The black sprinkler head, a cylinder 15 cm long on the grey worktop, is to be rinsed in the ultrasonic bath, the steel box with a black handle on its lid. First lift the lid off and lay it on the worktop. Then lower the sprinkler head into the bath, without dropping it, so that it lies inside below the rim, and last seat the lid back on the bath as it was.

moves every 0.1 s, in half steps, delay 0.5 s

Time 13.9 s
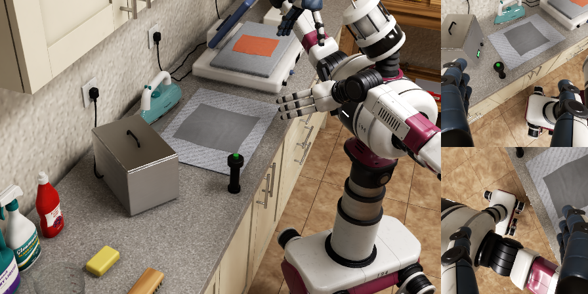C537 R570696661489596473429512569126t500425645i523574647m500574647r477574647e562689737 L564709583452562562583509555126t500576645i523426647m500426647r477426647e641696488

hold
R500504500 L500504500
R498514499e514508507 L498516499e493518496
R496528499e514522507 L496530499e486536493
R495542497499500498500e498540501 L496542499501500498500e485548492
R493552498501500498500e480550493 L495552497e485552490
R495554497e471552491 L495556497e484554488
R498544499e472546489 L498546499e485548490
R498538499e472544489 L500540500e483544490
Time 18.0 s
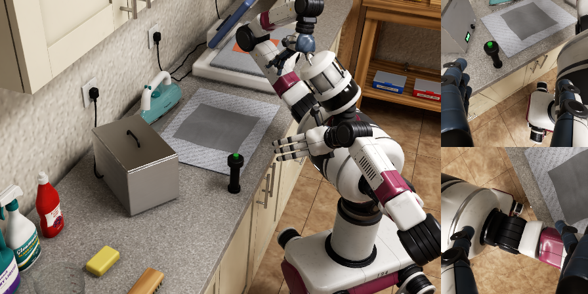C537 R567732660488596474427509567112t500434645i523603629m500563647r477603629e535727723 L564746583452562562583509555126t500576645i523426647m500426647r477426647e624736479

R396508462504474524500t500507500m500488500
R395508462504474522500t500508500m500488500
R394508460505474519500t500509500m500488500e467520478
R394508460505472519500t500509500m500488500e465524476
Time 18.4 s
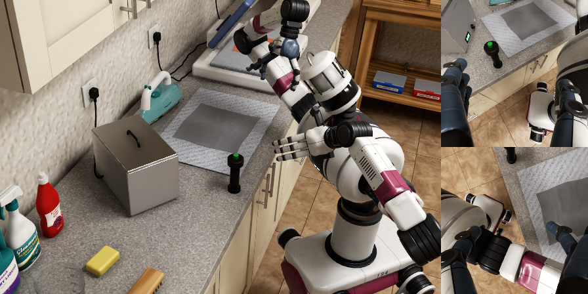C537 R548734653480595474416497555092t500441645i523603629m500551647r477603629e532729722 L564746583452562562583509555126t500576645i523426647m500426647r477426647e624736479

R394508460505472517500t500510500m500488500e478512481
R394508460506470515500t500510500m500488500e484508486
R394508460507470512500t500509500m500489500e476508473
R394508460507470512500t500511500m500495500e475506467
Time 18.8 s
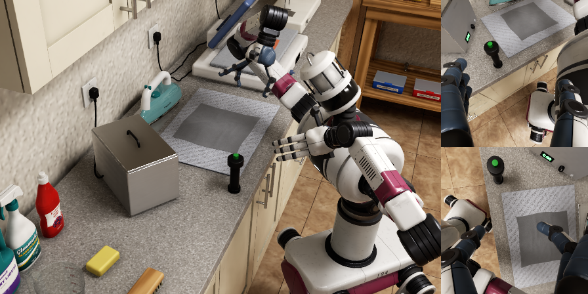C537 R525735644472592473409483537071t500449645i523603629m500537647r477603629e526733718 L564746583452562562583509555126t500576645i523426647m500426647r477426647e624736479

R392508459507468511500t500512500m500496500e482498470
R394506460508468508500t500512500e478492458
R396506460510468506500t500513500e476490449
R391510457512466505500t500502499m500496499e478482442
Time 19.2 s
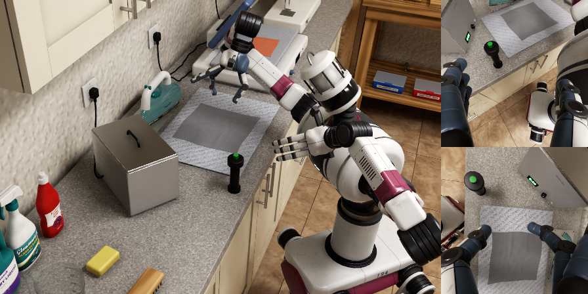C537 R503737636470591472405473515047t500459645i523603629m500524647r477603629e520736713 L564746583452562562583509555126t500576645i523426647m500426647r477426647e624736479

R390508459511466503500t500510497i500498502m500484494r500498502
R394506460511466503500t500505499i500499500m500500501r500499500
R396506460513466503500t500509498i500499501m500492497r500499501
R400506460511468503500t500499501m500508503e481490389
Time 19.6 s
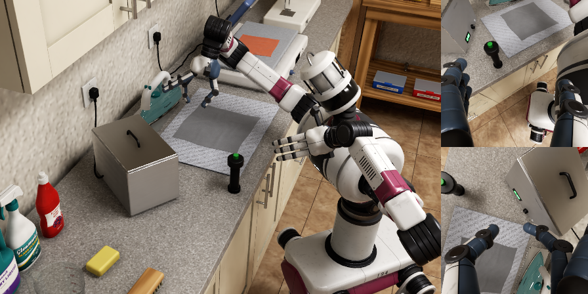C537 R481739628473592471405469490031t500471645i523603629m500520647r477603629e515734704 L564745583452562562583509555126t500576645i523426647m500426647r477426647e624736479

R414506465509474504500t500500501i500503497r500503497
R439504475507482504500t500499501i500502498r500502498
R465498487505490505500
R486498493i500503497r500503497
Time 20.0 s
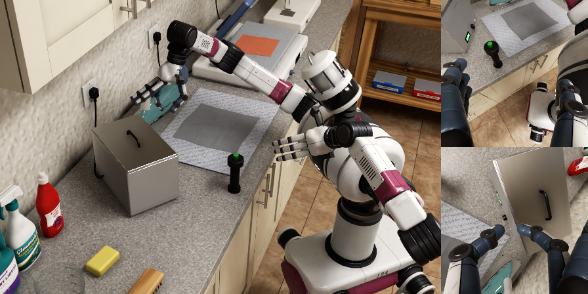C537 R458740619480594474412471463018t500478644i523600631m500514645r477600631e511730685 L564746583452562562583509555126t500576645i523426647m500426647r477426647e624736479

R493500498501498502500i500503497r500503497
hold
hold
R497506497
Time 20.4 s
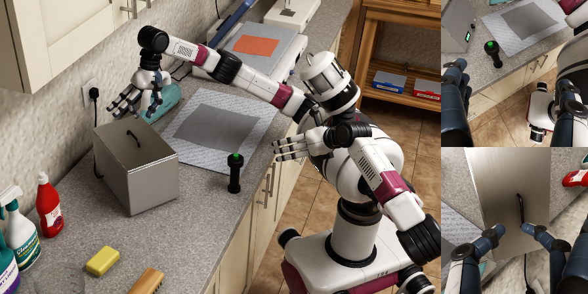C537 R445741614483596477418473449023t500478645i523600631m500519647r477600631e510728666 L564746583452562562583509555126t500576645i523426647m500426647r477426647e624736479

R490520494
R480542489500498500500r500504497
R475556486501496502500
R480556487r500503498
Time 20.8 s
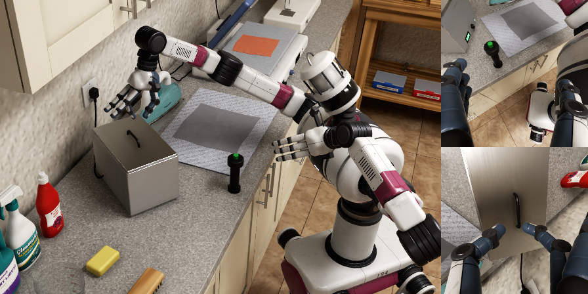C537 R444742614483596477419473448023t500478645i523600631m500519647r477600631e510728665 L564746582452562562583509555126t500576645i523426647m500426647r477426647e624736479

R487550491
R494538493
R497526497r500499501
R498512499
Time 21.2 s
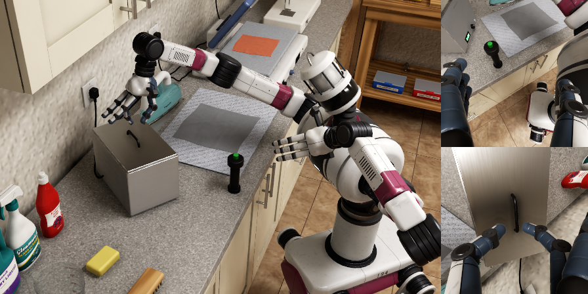C537 R440749611483596477420473447023t500478645i523600631m500519647r477602630e508732665 L564746583452562562583509555126t500576645i523426647m500426647r477426647e624736479

hold
hold
hold
Rt500504500i500502498m500495500
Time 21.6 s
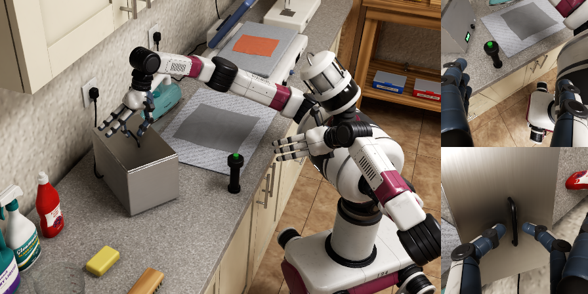C537 R438758610482596477420472447023t500478645i523600631m500519647r477602629e506736667 L564746583452562562583509555126t500576645i523426647m500426647r477426647e624736479

hold
Rt500504500m500495500
Rt500504500i500503497m500495500
Rt500504500m500495500
Rt500504501m500495500
Rt500504501m500494500
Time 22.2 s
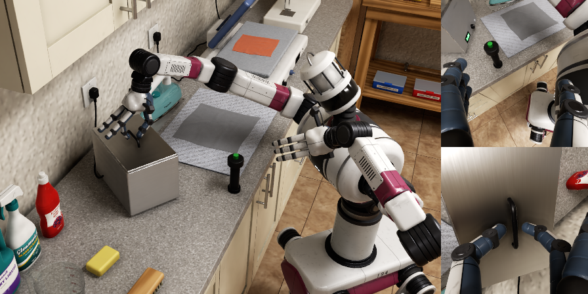C537 R438758610482596477420472447018t500480645i523600632m500516647r477603629e506736667 L564746583452562562583509555126t500576645i523426647m500426647r477426647e624736479

Rt500504500m500499499
Rt500505500
Rm500501499
Rt500505498i500503498m500490497r500499501
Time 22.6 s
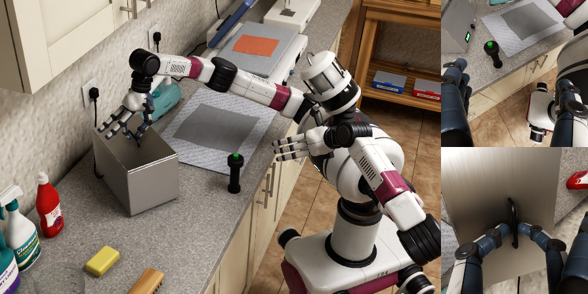C537 R438758610482596477420472447009t500484645i523599632m500511647r477603629e506736667 L564746583452562562583509555126t500576645i523426647m500426647r477426647e624736479

Rt500509495i500499500m500481492r500496503
Rt500512493i500496503m500476488r500493506
Rt500513494i500494505m500478489r500493506
R502492499t500513494i500494505r500494505
R502478499i500493505m500480490r500494505
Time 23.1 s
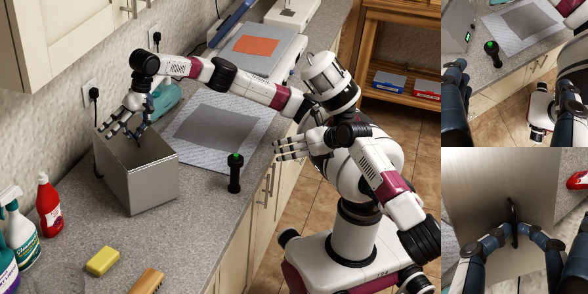C537 R438758610482596477420472447005t500488645i523599632m500511647r477602629e506736667 L564746583452562562583509555126t500576645i523426647m500426647r477426647e624736479

R512466484i500494505r500494504e505488474
R530460457i500494504r500495503
R546470432i500494504r500497502
R556484417r500495503
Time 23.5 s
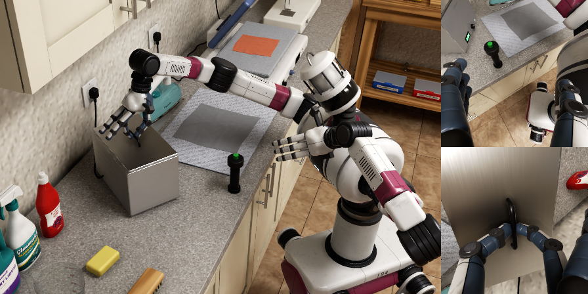C537 R438758610482596477420472447001t500488645i523595635m500508646r477596635e506736667 L564746583452562562583509555126t500576645i523426647m500426647r477426647e624736479

R562496409r500494503
R563500404i500499500r500496502e509496458
R565498404r500497502e509500450
R564498406r500496502
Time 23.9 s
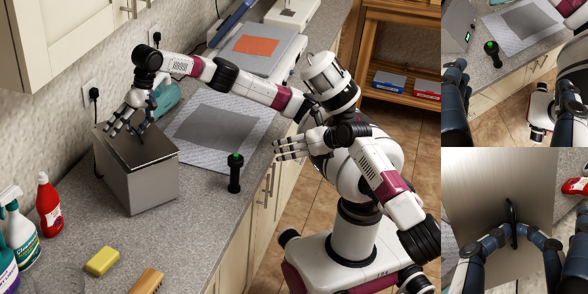C537 R444751602482596477420472447001t500488645i523588641m500508646r477589640e508733661 L564746583452562562583509555126t500576645i523426647m500426647r477426647e624736479

R564500406500502500500i500497501r500496502
R563500404i500496502r500498501
R563502404i500495502r500499500
R562508407i500495502r500499500e531504430
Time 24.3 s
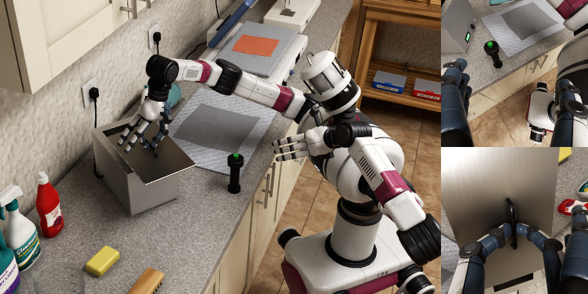C537 R457751582482596477420472447001t500488645i523584642m500508646r477584642e510731652 L564746583452562562583509555126t500576645i523426647m500426647r477426647e624736479

R553532421
R537568445r500497501
R519596472498502499500
R506608490e458552530
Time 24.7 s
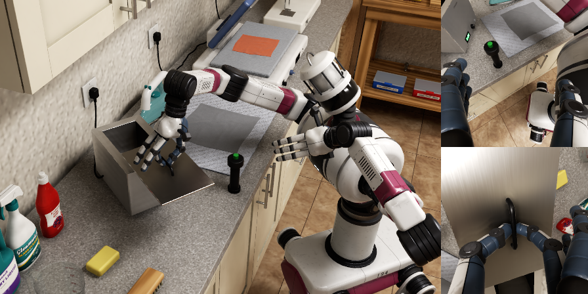C537 R471751561482596477420472447001t500488645i523581644m500508646r477581644e516729638 L564746583452562562583509555126t500576645i523426647m500426647r477426647e624736479

R502612499e459560532
R501614502
R501608502500500500500
R501600502
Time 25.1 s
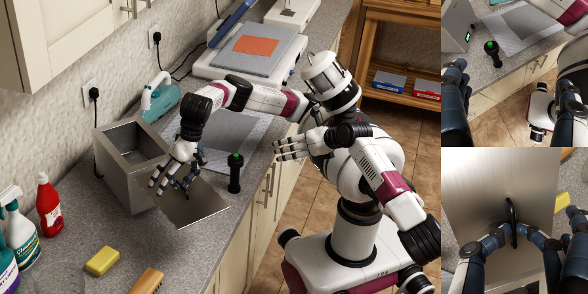C537 R479764548482596477419472448001t500488645i523578645m500508646r477578645e515734633 L564746582452562562583509555126t500576645i523426647m500426647r477426647e624736479

R500582500e484542510
R499558502e489534507
R501536502e493522504
R502524499
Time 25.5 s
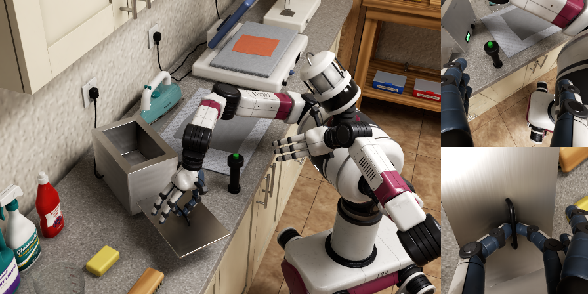C537 R479788548482596477419472449001t500488645i523578645m500508646r477578645e508746638 L564746583452562562583509555126t500576645i523426647m500426647r477426647e624736479

R502518499
R498506501
hold
hold
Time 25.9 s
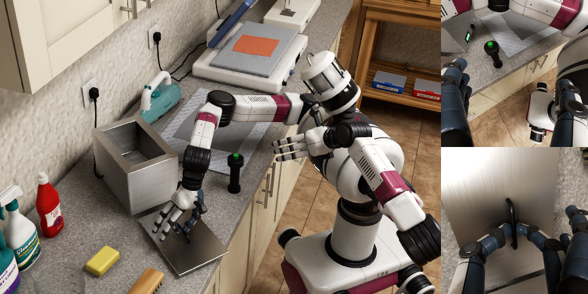C537 R479801548482596477419472448001t500488645i523578645m500508646r477578645e505753640 L564746583452562562583509555126t500576645i523426647m500426647r477426647e624736479

hold
Rt500507497m500490496
Rt500499500m500499500
R500498500t500498500m500501500
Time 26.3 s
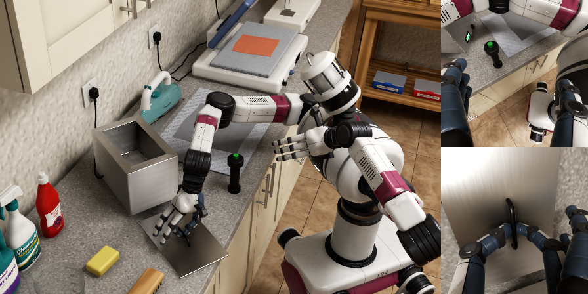C537 R479804548482596477419472448001t500489644i523578645m500507646r477578645e505754640 L564746583452562562583509555126t500576645i523426647m500426647r477426647e624736479

Rt500497500m500502500
R500496500t500496500m500503499
R500494500t500492500i500507497m500510500r500507497
R500486500t500484500i500516491m500518500r500514492
R500474500t500477500i500517491m500524500r500514492
R500448500499500498500t500475500i500515490m500526500r500513491
R500426500499498496500i500511492r500511492
R502408501498498494500t500489500i500508494r500509494e516464490
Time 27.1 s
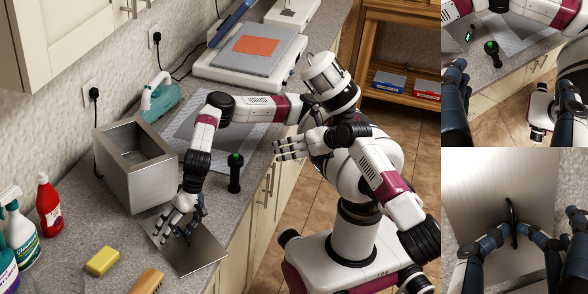C537 R479803548482596477419472448010t500484645i523579645m500512646r477578645e505753640 L564746583452562562583509555126t500576645i523426647m500426647r477426647e624736479

R503400505499496490500m500504500e519462487
R510400520499496488500i500502498r500505496e514462498
R520406534498494486500i500502498e507464517
R529420552498494484500e496472540
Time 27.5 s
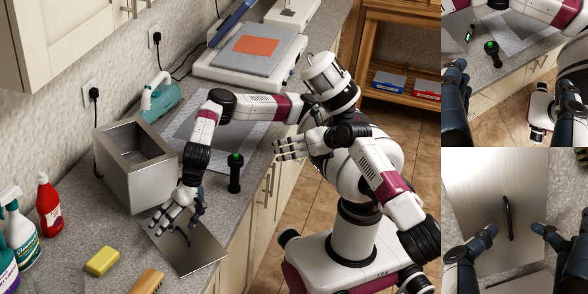C537 R479793548483596476419473448060t500461645i523597634m500538647r477594635e507748639 L564746583452562562583509555126t500576645i523426647m500426647r477426647e624736479

R539436566498494484500i500503497
R548452578498494484500
R552468585498496486500
R553482589498496486500e483508590
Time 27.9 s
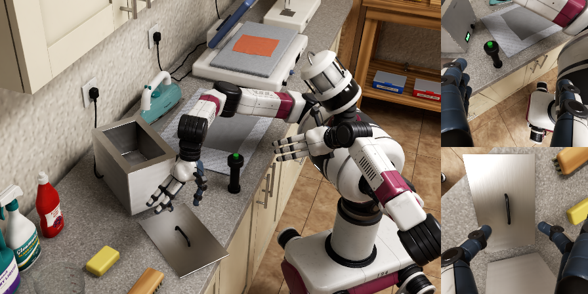C537 R482772552492596475419479446068t500456645i523600631m500542647r477601630e509740639 L564746582452562562583509555126t500576645i523426647m500426647r477426647e624736479

R555492591500496485500e486514587
R555500591500494485500e490518587
R555500591500494485500e497516588
R555502591500496485500e501520587
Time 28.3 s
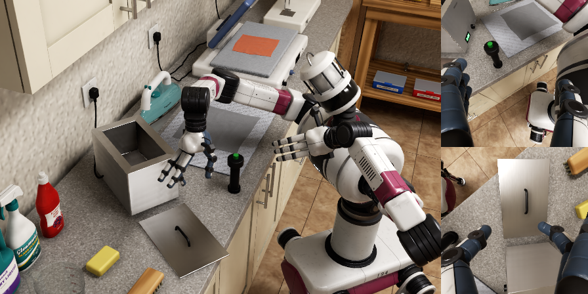C537 R492761568503596472419486443068t500456645i523600631m500542647r477602629e507736655 L564746583452562562583509555126t500576645i523426647m500426647r477426647e624736479

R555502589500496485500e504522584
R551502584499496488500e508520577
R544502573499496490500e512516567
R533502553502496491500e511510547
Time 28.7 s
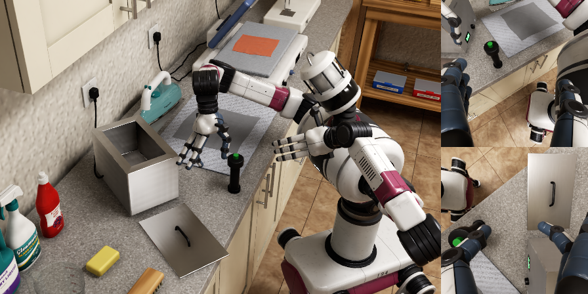C537 R504759587512595471420492440068t500456645i523600631m500542647r477603629e505740675 L564746583452562562583509555126t500576645i523426647m500426647r477426647e624736479

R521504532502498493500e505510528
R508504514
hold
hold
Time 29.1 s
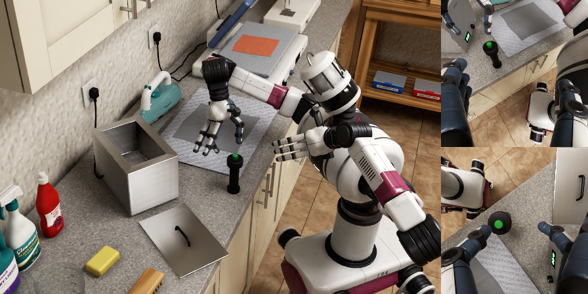C537 R514759604520593470421497439068t500456645i523600631m500542647r477603629e507743691 L564746583452562562583509555126t500576645i523426647m500426647r477426647e624736479

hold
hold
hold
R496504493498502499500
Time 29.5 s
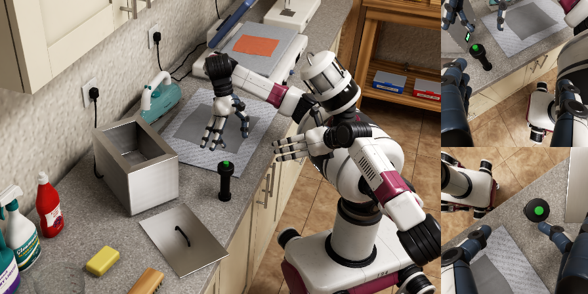C537 R517760609523593471422500438068t500456645i523600631m500542647r477603629e507745695 L564746583452562562583509555126t500576645i523426647m500426647r477426647e624736479

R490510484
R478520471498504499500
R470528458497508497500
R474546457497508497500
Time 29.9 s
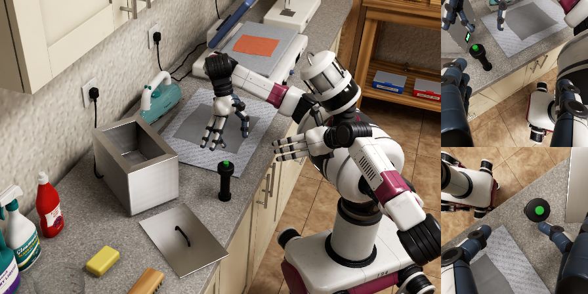C537 R517760609523593471422500438068t500456645i523600631m500542647r477603629e507745695 L564746583452562562583509555126t500576645i523426647m500426647r477426647e624736479

R481560462496506499500e488530487
R491558475e490532494
R501546487498502501500e494524500
R503532495
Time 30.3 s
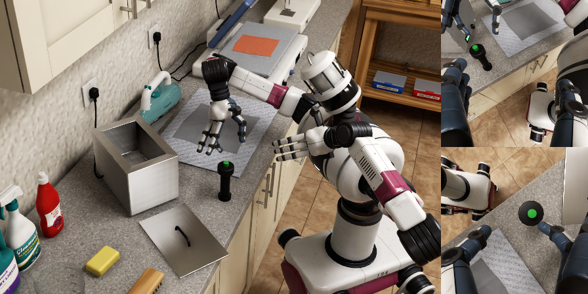C537 R513764603524592469420501441068t500456645i523600631m500542647r477603629e506746692 L564746583452562562583509555126t500576645i523426647m500426647r477426647e624736479

R503522495
R501512498
hold
hold
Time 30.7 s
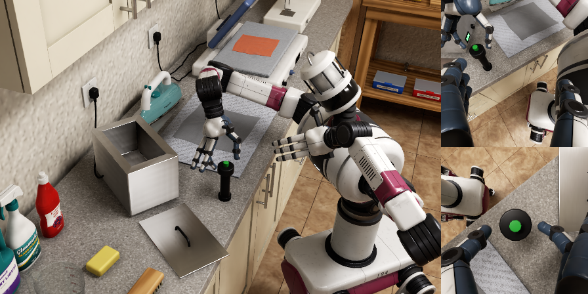C537 R511775597523591467418500443068t500456645i523600631m500542647r477603629e504752690 L564746583452562562583509555126t500576645i523426647m500426647r477426647e624736479

hold
Rt500508500i500502498m500492500
Rt500512500m500488500
Rt500512500m500488500
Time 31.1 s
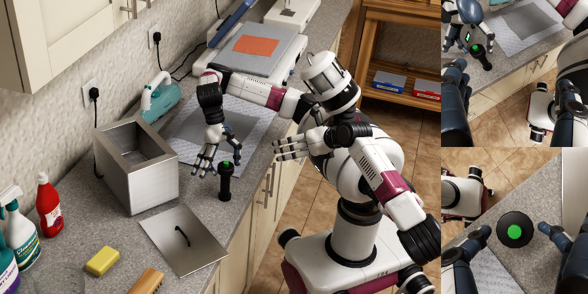C537 R511778596523591466418500443068t500456645i523600631m500542647r477603629e504753690 L564746583452562562583509555126t500576645i523426647m500426647r477426647e624736479

Rt500512500i500503497m500489500
Rt500503499i500503497m500495499r500499501
Rt500506498i500501499m500488497r500495504
Rt500510498i500497502m500481495r500494505
Rt500511497i500495504r500494505
Rt500513497i500494505m500481495r500494505
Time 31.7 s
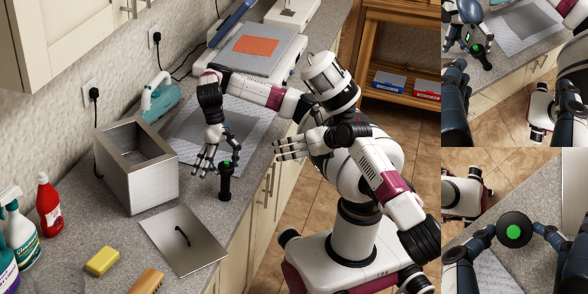C537 R511778596523591466418500443049t500466645i523599632m500533647r477603629e504753690 L564746583452562562583509555126t500576645i523426647m500426647r477426647e624736479

Ri500496503r500494505
Ri500497502r500493505
Rr500493504
Rr500493504
R497498505499500498500i500498501r500493504
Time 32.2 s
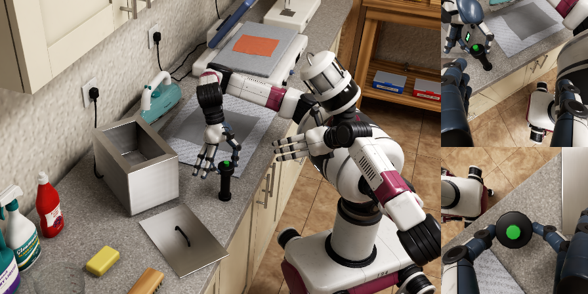C537 R511778596523591466418500443047t500466645i523593637m500531646r477597634e504753690 L564746583452562562583509555126t500576645i523426647m500426647r477426647e624736479

R490498515r500493504
R479500530495500497500i500498501r500493504
R471502545492500494500i500497502
R465506553492500494500
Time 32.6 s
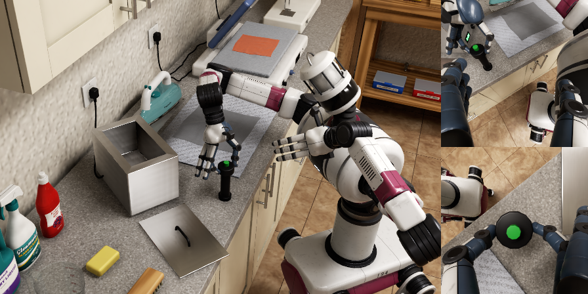C537 R511778596523591466418500443047t500466645i523589640m500531646r477589640e504753690 L564746583452562562583509555126t500576645i523426647m500426647r477426647e624736479

R463512554492500494500e515530550
R464522551490500492500e517536549
R464534551492500492500e520534551
R465544549492500494500e518532545
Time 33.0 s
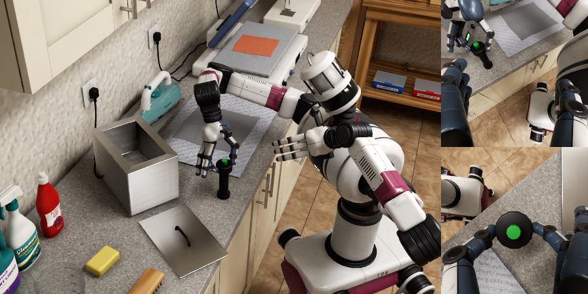C537 R508778601525590464418500443047t500466645i523587641m500531646r477581644e505755697 L564746582452562562583509555126t500576645i523426647m500426647r477426647e624736479

R468546542492500494500t500512498i500501499r500499500e519532540
R471542539492500494500e520528536
R477546537e518522528
R479550530498500499500i500498501r500499500
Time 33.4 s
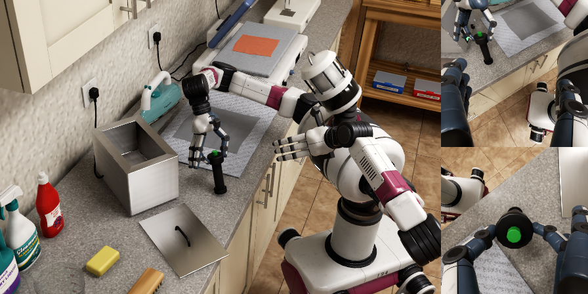C537 R501780612529585457418500443047t500467644i523585642m500531646r477580645e509761708 L564746583452562562583509555126t500576645i523426647m500426647r477426647e624736479

R483544521500500500500
R490536515
R492530510i500497501
R494528508
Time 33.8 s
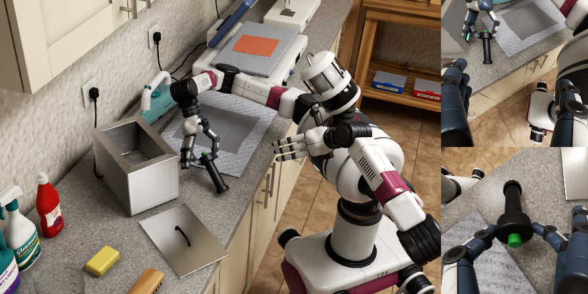C537 R494789621534581452418500443047t500467645i523585642m500531646r477578645e513767715 L564745583452562562583509555126t500576645i523426647m500426647r477426647e624736479

R496526507
R497518505i500497501
hold
hold
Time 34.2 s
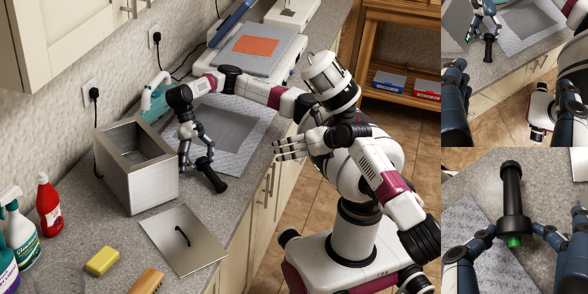C537 R491798625534581452418500443047t500467645i523584643m500531646r477577645e515770718 L564746583452562562583509555126t500576645i523426647m500426647r477426647e624736479

hold
Rt500509498i500499501m500486497
R500500500t500503499i500499500m500495499
R500498500t500499500i500501500m500501500
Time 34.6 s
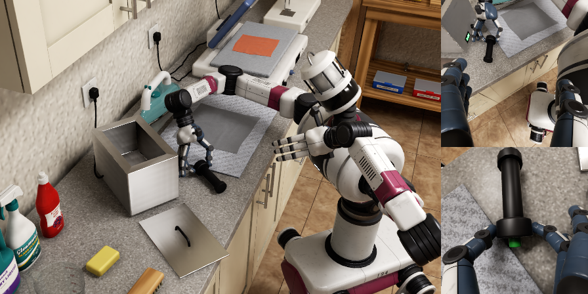C537 R491803627534581452418500443047t500467645i523580644m500531646r477577645e516771719 L564746583452562562583509555126t500576645i523426647m500426647r477426647e624736479

R500496500t500498500m500502500
R500486500t500497500m500503500
R500470500500502500500t500496500m500504500
R500446500500508500500t500491500i500511494m500509500r500512494
R502426499502514499500i500516490r500514492e500480500
R502414499504522501500i500517489r500517490e499476498
R502412499506530500500t500497500i500512492r500515489
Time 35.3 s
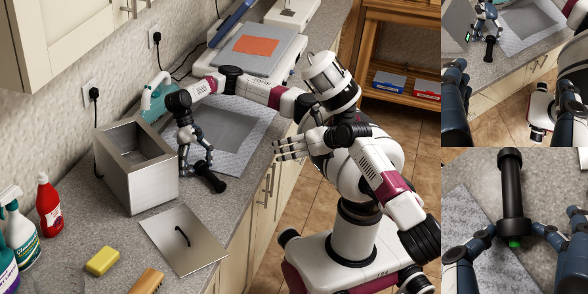C537 R490802627534581452418500443051t500465645i523580644m500533646r477577645e516770719 L564746583452562562583509555126t500576645i523426647m500426647r477426647e624736479

R502414499506536500500i500509493r500512491
R504420501504538499500r500507495
R502424499504536499500i500503497
R502424499506536500500r500502499e500466492
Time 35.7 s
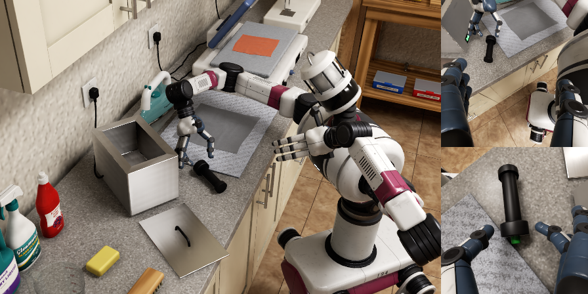C537 R491789627530581450414501450065t500458645i523590639m500541646r477588640e516766718 L564746583452562562583509555126t500576645i523426647m500426647r477426647e624736479

R502422499506536500500e496466485
R503424497504536501500i500503497
R508430492504536501500
R515442486506536500500
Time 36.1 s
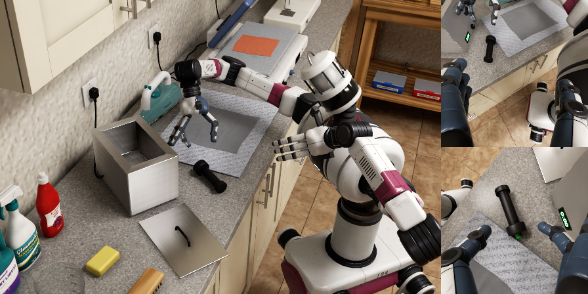C537 R491771627516584447403502474068t500456645i523600631m500542646r477601630e517758719 L564746583452562562583509555126t500576645i523426647m500426647r477426647e624736479

R524458473506536500500i500503497
R531478463506536500500
R533506462504536501500
R529530467504536501500i500503498e494492485
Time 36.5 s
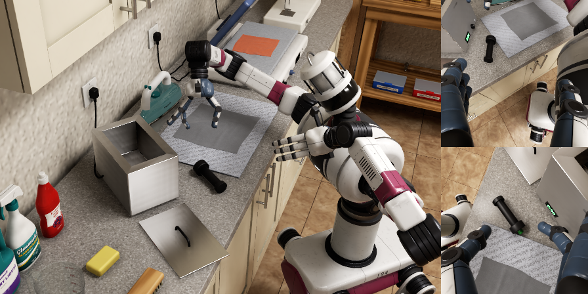C537 R491755626502586449400502501068t500456645i523600632m500542646r477602630e516750715 L564746583452562562583509555126t500576645i523426647m500426647r477426647e624736479

R519552478504536501500
R509564487506536500500i500504496
R505570497506536500500i500502498
R504574499504536499500
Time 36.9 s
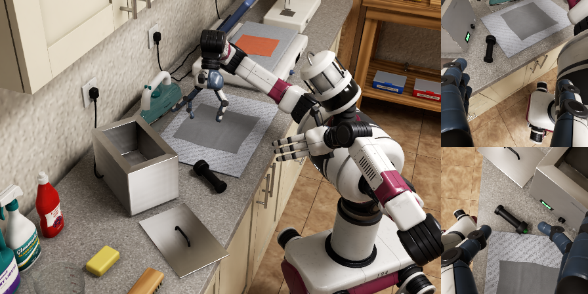C537 R496748620488588454404501528068t500456645i523599632m500542646r477602630e516742711 L564746583452562562583509555126t500576645i523426647m500426647r477426647e624736479

R502578499504536499500e492514494
R501578498506536500500e486514487
R501572498506532500500e487510483
R501560498504528501500e487510483
